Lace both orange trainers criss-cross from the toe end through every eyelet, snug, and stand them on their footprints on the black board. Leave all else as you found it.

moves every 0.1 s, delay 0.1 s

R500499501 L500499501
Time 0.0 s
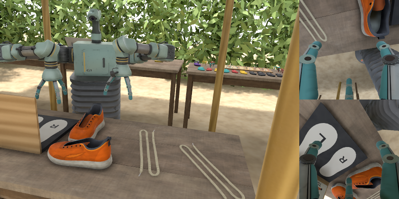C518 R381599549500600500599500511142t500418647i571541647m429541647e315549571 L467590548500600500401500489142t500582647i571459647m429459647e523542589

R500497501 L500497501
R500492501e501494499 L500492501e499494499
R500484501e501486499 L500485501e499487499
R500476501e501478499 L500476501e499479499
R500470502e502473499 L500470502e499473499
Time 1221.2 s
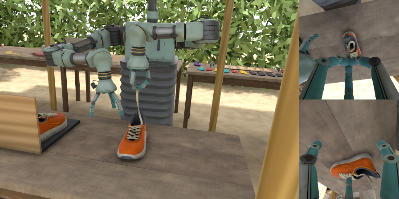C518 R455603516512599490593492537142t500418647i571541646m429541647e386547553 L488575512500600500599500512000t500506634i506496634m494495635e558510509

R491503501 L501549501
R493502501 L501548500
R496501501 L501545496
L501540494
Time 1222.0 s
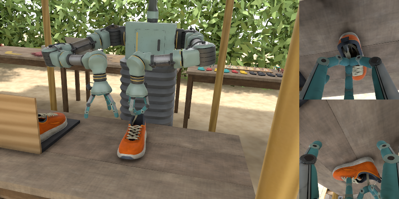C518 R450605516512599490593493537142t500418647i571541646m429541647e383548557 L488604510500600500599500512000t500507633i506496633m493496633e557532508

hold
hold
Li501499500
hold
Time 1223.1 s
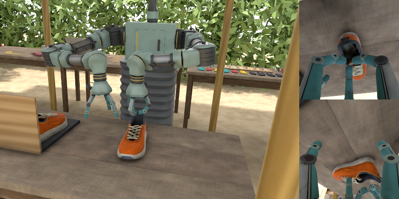C518 R450605516512599490593493537142t500418647i571541646m429541647e383548557 L488602510500600500599500512016t500516632i514492632m486492632e557531508

L501478501
hold
hold
hold
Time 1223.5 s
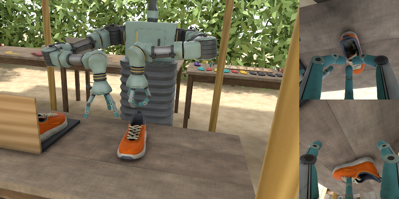C518 R450605516512599490593493537142t500418647i571541646m429541647e383548557 L488594510500600500599500512016t500516632i514492632m486492632e557525508

hold
hold
R501498501
L502498501
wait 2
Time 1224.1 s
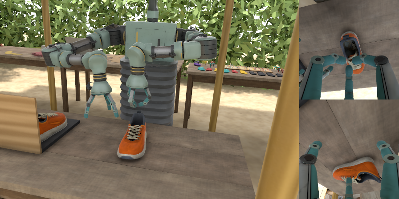C518 R450605516512599490593493537142t500418647i571541646m429541647e383548557 L488594510500600500599500512016t500516632i514492632m486492632e557525508

R515494496502504501500 L522496493500506500500
R529490491503508502500 L543493485500512500500
R542487486504512503500 L562490478500516500500
R546486485504513503500 L568490476500517500500
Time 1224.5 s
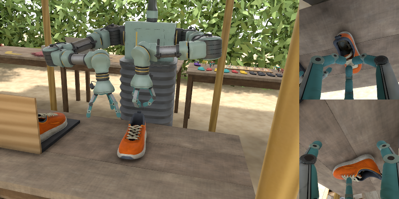C518 R455603514510599492595493532142t500418647i571541646m429541647e386546553 L495592507500600500600500504016t500516632i514492632m486492632e563525508

R545486485504513503500 L567489477500517500500
R543486486503513502500 L565489477500518500500e556506517
R542487486503513503500 L563489477500518500500e552508519
R542486486503513503500 L564490477500518500500
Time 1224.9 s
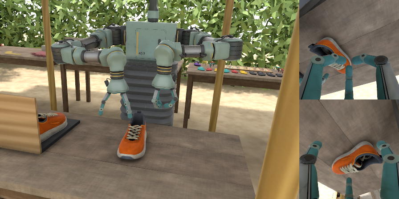C518 R470599508506600495599495516142t500418647i571541646m429541647e400541540 L518589498500600500599500484016t500516632i514492632m486492632e584525512

R543486486503512503500 L564489476499517499500
R543486485503512502500 L565490477500517499500
R543487486503512503500 L565490477500517499500
R540487486502512503500e547487485 L561490478500517500500
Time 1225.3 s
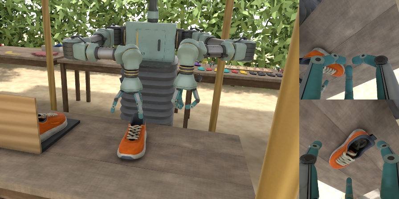C518 R484595503502600499600498502142t500418647i571541646m429541647e416534530 L540586489500600500593500464016t500516632i514492632m486492632e601527519

R528490491501509502500e535492490 L543492485499512500500
R514494496e517499496
hold
hold
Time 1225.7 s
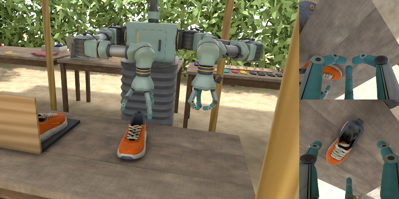C518 R494592499499600500600501492142t500418647i571541646m429541647e428530526 L554584484499600500588501452016t500516632i514492632m486492632e610528525

hold
hold
hold
hold
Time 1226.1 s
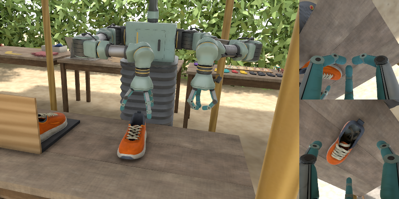C518 R493592499500600500600500492142t500418647i571541646m429541647e428531526 L553584484500600500588500452016t500516632i514492632m486492632e610527525

R499499501
L498498501
hold
hold
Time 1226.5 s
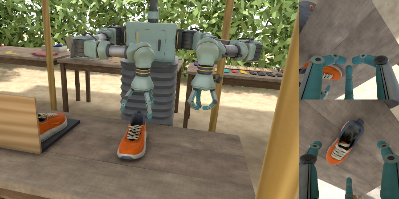C518 R493592499500600500600500492142t500418647i571541646m429541647e428531526 L553584484500600500588500453016t500516632i514492632m486492632e610527525

hold
hold
R499514502
R498530501500501500500
R497544501
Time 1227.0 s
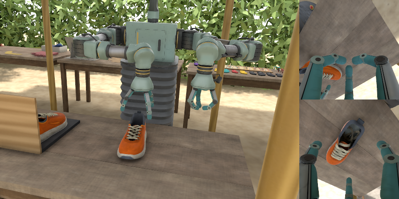C518 R493594499500600500600500492142t500418647i571541646m429541647e428531526 L553584484500600500588500452016t500516632i514492632m486492632e610527525

R498547501
R499546501
R499544502
R499543502
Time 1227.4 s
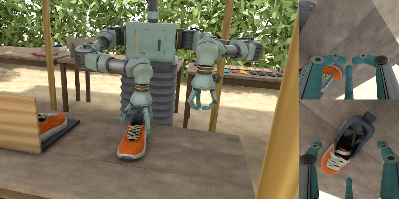C518 R493611499500600501600500491142t500418647i571541646m429541647e429543527 L553584483500600500588500453016t500516632i514492632m486492632e610527525

R499541502
R499529501
hold
hold
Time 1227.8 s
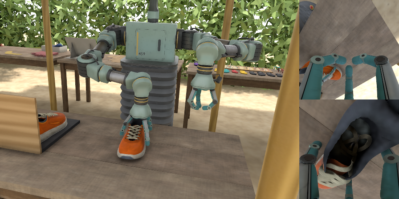C518 R493623499500600501600500491142t500418647i571541646m429541647e430553530 L553584484500600500588500453016t500516632i514492632m486492632e610527525

Rt500504500i495497501m503498500
Rt500505500m504498500
Ri495497500
Rt500503499i497498499m503498499
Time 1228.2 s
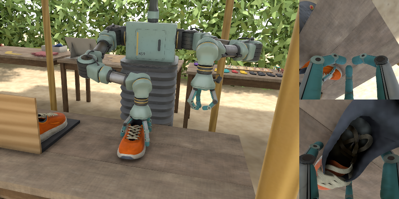C518 R493624499500600500600500491137t500423647i565538647m434538647e431553530 L553584484500600500588500453016t500516632i514492632m486492632e610527525

Rt500503500i497498500m503498500
Rt500503500i496498500m504498500
Rt500503500i496498500m504498500
Rt500503500i496498500m504498500
Rt500503500i496498500m504498500
Rt500503500i496498500m504498500
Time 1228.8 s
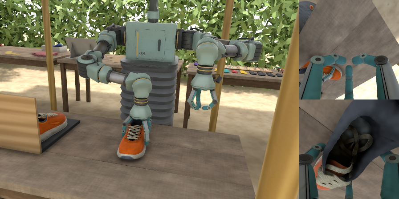C518 R493624499500600500600500491124t500429647i560534647m440535647e431553530 L553584484500600500588500453016t500516632i514492632m486492632e610527525

Rt500503500i496498500m504498500
Rt500503500i496498500m504498500
Rt500503500i496498500m504497500
Rt500503500i496498500m504497500
